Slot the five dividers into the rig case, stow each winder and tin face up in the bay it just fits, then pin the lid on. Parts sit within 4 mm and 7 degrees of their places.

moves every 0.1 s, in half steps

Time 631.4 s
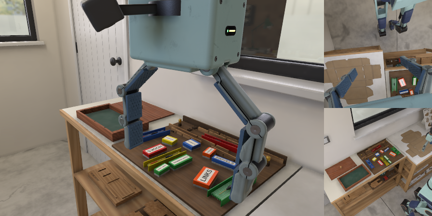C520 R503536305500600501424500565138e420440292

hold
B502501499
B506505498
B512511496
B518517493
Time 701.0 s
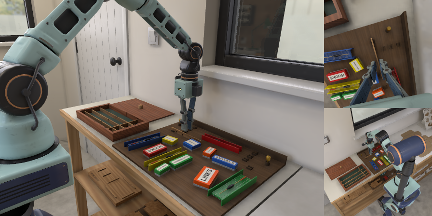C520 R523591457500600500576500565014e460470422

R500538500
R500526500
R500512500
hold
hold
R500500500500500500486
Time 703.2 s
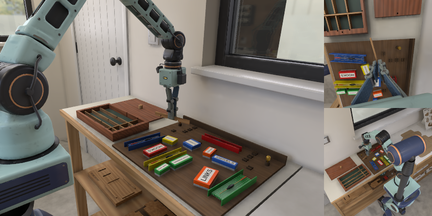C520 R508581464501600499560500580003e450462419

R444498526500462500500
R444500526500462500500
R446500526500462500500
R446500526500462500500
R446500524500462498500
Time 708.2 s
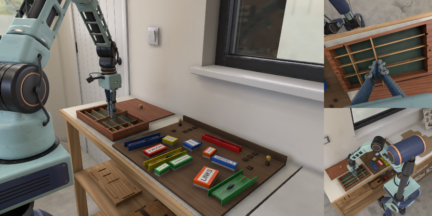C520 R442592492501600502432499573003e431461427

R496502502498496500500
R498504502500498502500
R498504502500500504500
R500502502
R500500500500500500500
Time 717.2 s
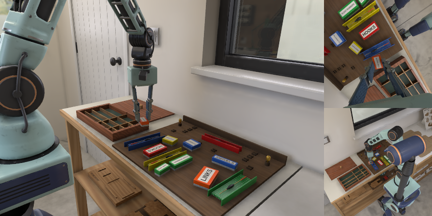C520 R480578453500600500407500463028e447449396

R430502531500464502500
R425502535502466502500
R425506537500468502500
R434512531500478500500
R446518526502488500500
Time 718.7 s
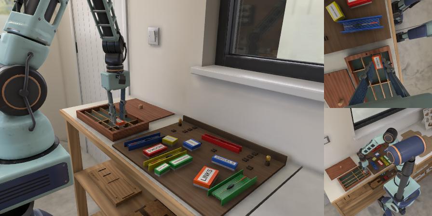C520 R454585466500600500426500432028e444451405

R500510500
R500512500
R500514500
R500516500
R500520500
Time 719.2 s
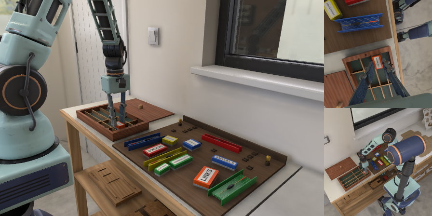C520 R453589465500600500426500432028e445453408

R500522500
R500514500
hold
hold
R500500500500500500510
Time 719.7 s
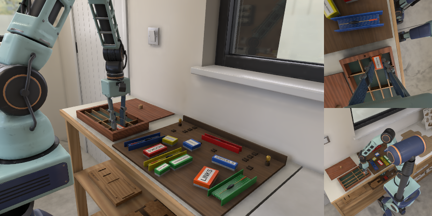C520 R453592465500600500426500432028e446454409

R500502500500500500508
hold
R500500500
R500496500
R500486500
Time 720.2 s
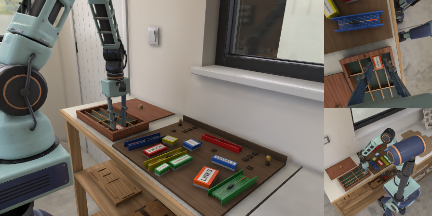C520 R453591465500600500426500432036e446454409

R502476498
R513464493
R527460484500502500500
R550468470500508500500
R569480459500514500504
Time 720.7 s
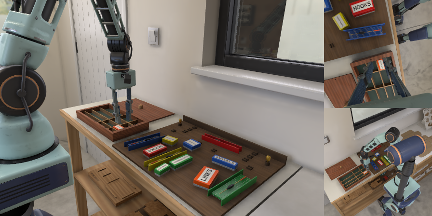C520 R462583461500600501424501435036e445450402

R579490456500524500500
R578498453498532500512
R575500455498536500500
R571500459500536500512
R569500459500536500500
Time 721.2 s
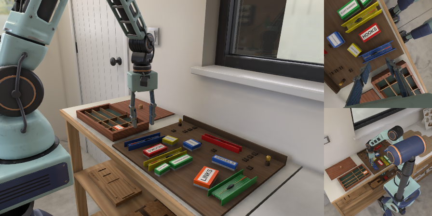C520 R480582450500600500409500458055e449449396

R569500461500536500512
R569500461500536498500
R567500461498536498512
R567500459498538500500
R567500459500536500512
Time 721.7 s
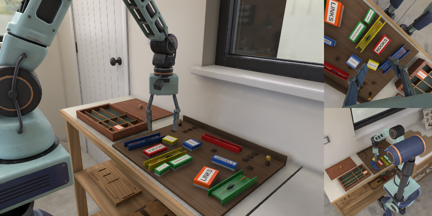C520 R501582438499600500400499496077e455451393

R569500459500536498500
R569500461500536498510
R569500461500536498500
R569500461500536500500
R567500461500536500500
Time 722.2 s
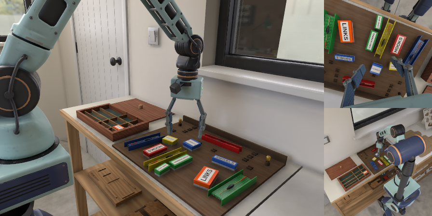C520 R520582427499600500404499529091e462454391

R569500459498536498500
R569498459498536498500
R571500459500536498500
R573502457500532500500
R571504459500524500500
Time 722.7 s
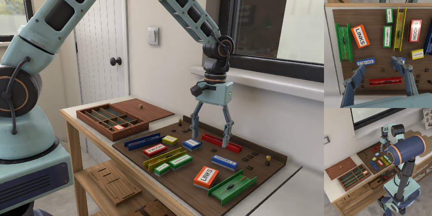C520 R539582416499600500419499558091e471460390

R563508462500516498500
R548512471500510498500
R534514480
R521514489
R508510497
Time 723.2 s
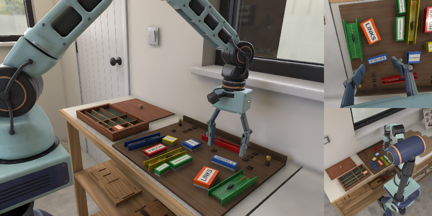C520 R549586410500600500423500563091e479466389

hold
hold
hold
R500510500
R500522500
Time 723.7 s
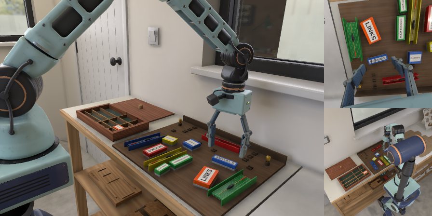C520 R549587410500600500422500563091e479467389

R500532500500498500500
R500536500
R502530500
R500522500
hold
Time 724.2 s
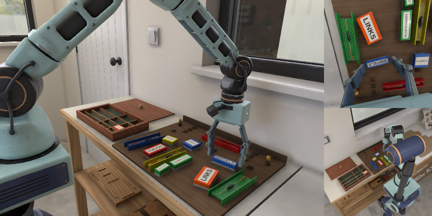C520 R549595410500600500422500563091e482470390

R500502500
hold
R500500500500500500477
hold
hold
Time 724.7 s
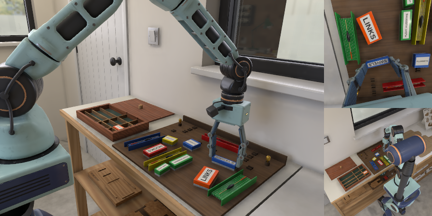C520 R549595410500600500422500563078e482470390

hold
hold
hold
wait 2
R500488500
R500474500
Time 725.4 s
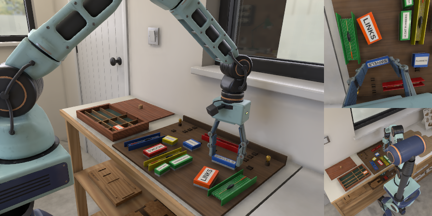C520 R549593410500600500422500563078e482470390

R498456502
R492446505
R469442516
R446448528
R427464541500502500500
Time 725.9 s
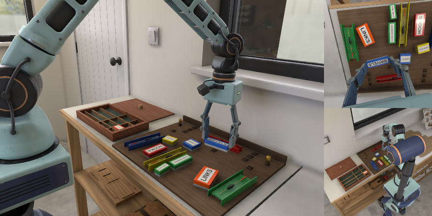C520 R541579414501600500422501563078e473461389

R414482548
R408496552500504502500
R408500554500504502500
R408500552500504502500
R408500552500504502500
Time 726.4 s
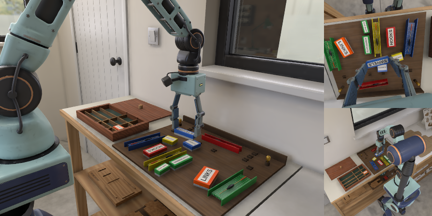C520 R516578428501600500424501566078e458453393

R408500552500504502500
R408500552500504502500
R408500552502504502500
R408500552502504500500
R410500552500504500500
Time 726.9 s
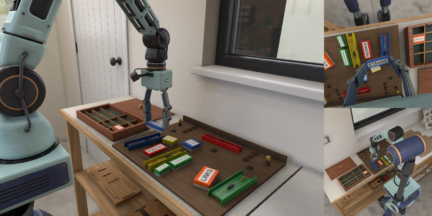C520 R491578442501600500427501569078e446448396

R408500552500504502500
R408500552500504502500
R408500552500504502500
R408500552502504500500
R408500552502504500500
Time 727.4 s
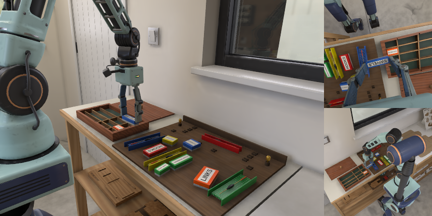C520 R466578457501600500430501571078e437447400

R408500552500504502500
R410500552500504502500
R414504548
R423508543502502500500
R437514536
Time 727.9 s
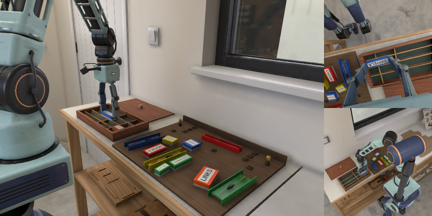C520 R443579469501600500432501573078e431448406

R450518528
R471522518
R485520509
R496514502
hold
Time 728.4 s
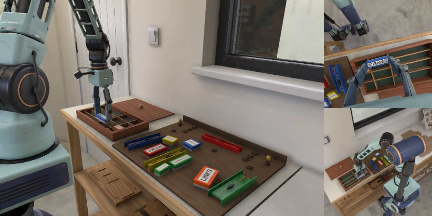C520 R437584473500600500432500574078e429451412

hold
R500498500
R500500500
R500506500500500502500
R500512502
R500512502
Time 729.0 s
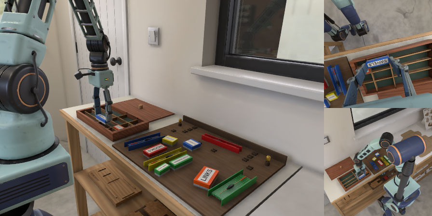C520 R437585472499600500432500573078e430451412

R500512500
R500512498
R500512500
R500512500
R500516500
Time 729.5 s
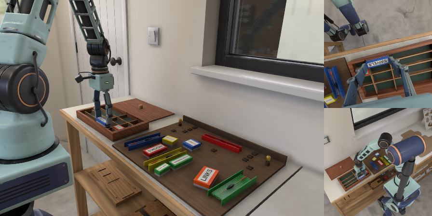C520 R437588473499600500432500574078e431453414

R500520500
R500522500
R500516500
hold
hold
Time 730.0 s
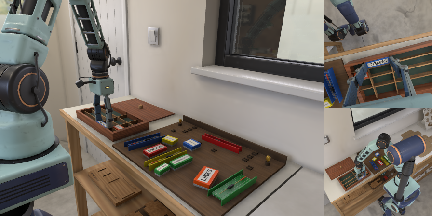C520 R437593473499600500432500574078e431454417

hold
R500500500500500500510
R500500500500500500508
hold
hold
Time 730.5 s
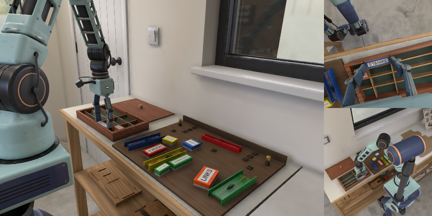C520 R437593473499600500432499574086e431454417

R500492500
R500480500
R506466494
R517456485
R534460468500504500500
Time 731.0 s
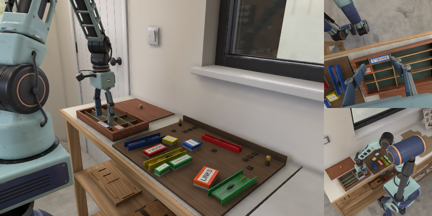C520 R439586471499600500432499573086e431451412

R556472450500510500500
R571486437500518500500
R577494431498526502500
R579498428498532500500
R579500430498534500500
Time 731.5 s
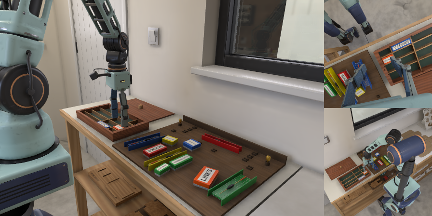C520 R459582453499600500450499587086e434446400

R579500430500536500503
R579502430500538498500
R579500430498538498500
R577500429498538500500
R579500430498538500500
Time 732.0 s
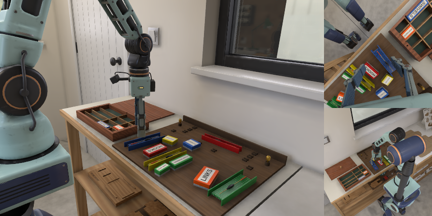C520 R479582435499600501481499598089e439445394

R577500431498538498500
R579500432498538498500
R577500431498538500503
R579500430498538500500
R579500430500538498500
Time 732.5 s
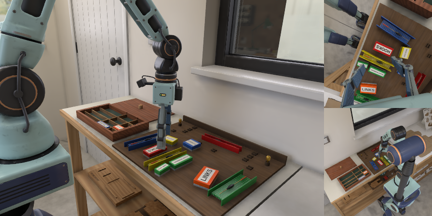C520 R500582416499600500517500599092e447447391

R579500430500536498500
R577500429498536498500
R577500431498532498500
R575502433498526498500
R566506441498518500500
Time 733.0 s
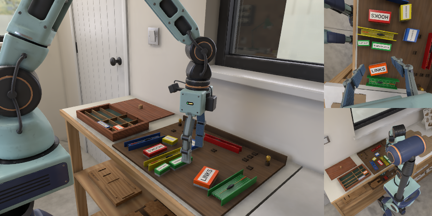C520 R523582395499600500548500588092e458451389

R553510454500510500500
R537514467500504498500
R522516479
R511512491
R504506498
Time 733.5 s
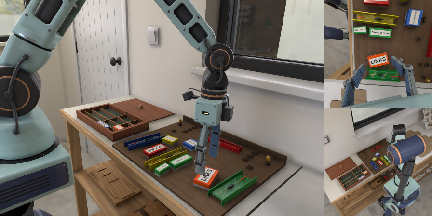C520 R530586389500600500550500586092e466456388

hold
R500500500
hold
R500506500500502500500
R500516500
R500526502
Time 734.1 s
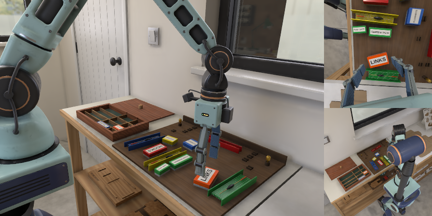C520 R531587389500600500551500586092e467456388

R500534502
R500534500
R500526498
R500516500
hold
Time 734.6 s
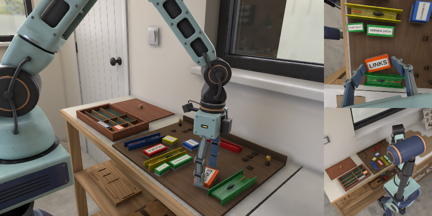C520 R530595389500600500551500586092e471460390

hold
R500498500500500500476
hold
hold
hold
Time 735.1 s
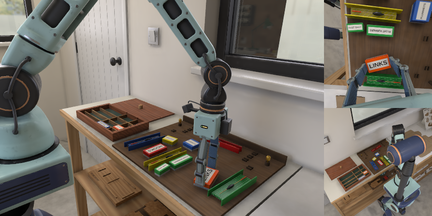C520 R530595389500600500551500586078e471460390

hold
hold
hold
hold
R500488500
R500474500
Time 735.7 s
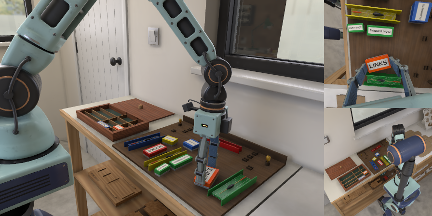C520 R531593389500600500551500586078e470459389

R498458502
R493446508
R482444527500496500500
R466448548500492500500
R453466567500486500500
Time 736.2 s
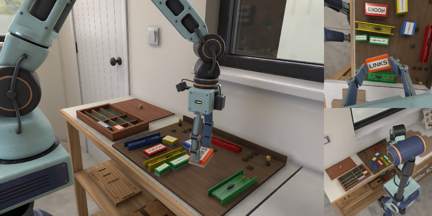C520 R525579397501600500547500588078e460452389

R444482578500480502500
R442494584500472502500
R440498586500466502500
R442500584500464500500
R442500586502464500500
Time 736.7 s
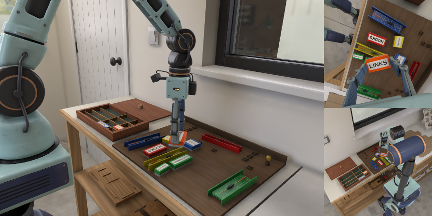C520 R509578420501600500520500598078e450449393

R440500586502464502500
R440502584500464502500
R442500584500464500500
R442500586502464500500
R440500586502464502500
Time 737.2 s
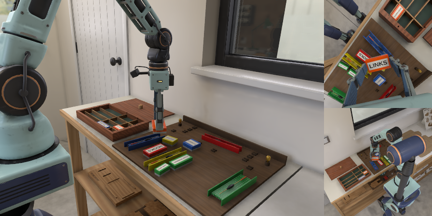C520 R493578443500600500486500599078e445449399

R440500586500464502500
R442500584500464500500
R442500584502464500500
R442500584502464502500
R442500586502466502500
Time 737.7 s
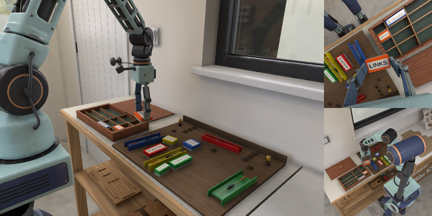C520 R477578466499600500453500588078e442451407

R440500586502466500500
R440500584500468500500
R444502578500474500500
R451508571502482500500
R460514557502490500500
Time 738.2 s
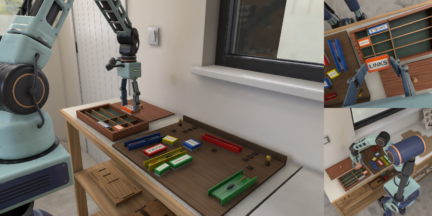C520 R462579487499600499434500575078e440457419

R469520546502494500500
R482522529
R493522512
R498512504
hold
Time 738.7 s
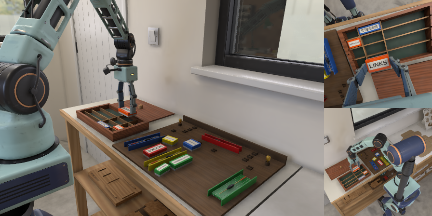C520 R459584492499600500432499574078e440461424

hold
hold
R500506500
R500512502
R500514502
R500510502
